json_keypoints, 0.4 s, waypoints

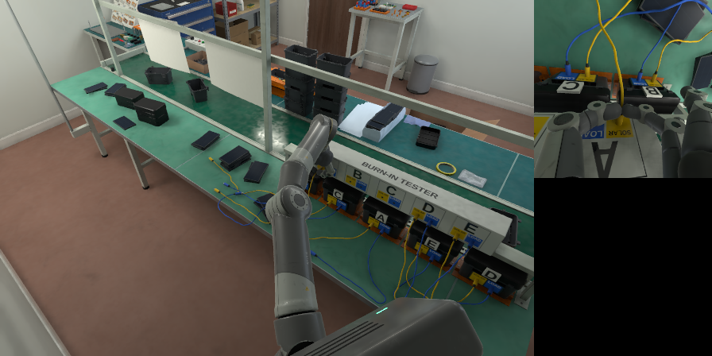R 504 -692 938, 16 -21 -97, 98 11 14, 0, tips 0 -14 159, 30 101 173, 0 8 160, -30 102 173. Base. Camera -42 220 1868, 50 -55 -68, -76 -65 -3
{"arm": {"points": [485.0, -667.4, 1053.9, 494.0, -693.4, 936.7, 513.7, -691.2, 939.4], "thumb": [0.0, -14.3, 158.7], "index": [30.3, 101.4, 172.9], "middle": [0.0, 7.7, 159.8], "ring": [-30.3, 101.6, 172.8]}, "base": [0.0, 0.0, 0.000]}

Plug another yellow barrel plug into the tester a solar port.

{"arm": {"points": [486.0, -667.6, 1055.0, 486.6, -693.3, 936.3, 523.2, -689.1, 941.4], "thumb": [0.0, -20.9, 158.1], "index": [30.3, 123.6, 157.6], "middle": [0.0, 18.4, 160.2], "ring": [-30.3, 123.9, 158.0]}, "base": [0.0, 0.0, 0.001]}
